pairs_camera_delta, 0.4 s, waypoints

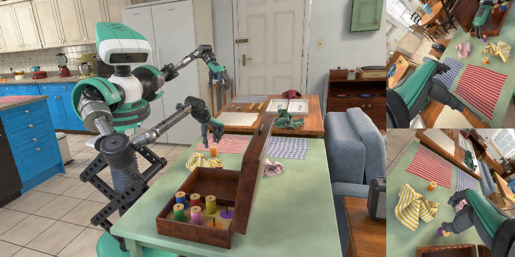R 79 59 1156, 9 95 31, 65 -29 71, 52, tips 15 13 125, 24 80 125, 7 80 126, -10 40 66, -21 39 59. L 128 -222 1439, 9 94 32, -56 -22 80, 96, tips 15 12 123, 21 -106 124, 4 -106 125, -13 -107 122, -28 -104 102. Base. Camera 564, -9 -94 -32

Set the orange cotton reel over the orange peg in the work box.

R: position x=+12 y=-29 z=+125 rotation rx=+0.4 ry=+1.0 rz=-0.1 grip=+1 thumb thumb_x=+0 thumb_y=+0 thumb_z=+0 index index_x=+0 index_y=+0 index_z=+0 middle middle_x=+0 middle_y=+0 middle_z=+0 little little_x=+0 little_y=+0 little_z=+0 | L: position x=+0 y=+0 z=+0 | base forward=+0 left=+0 turn_left=+0.0
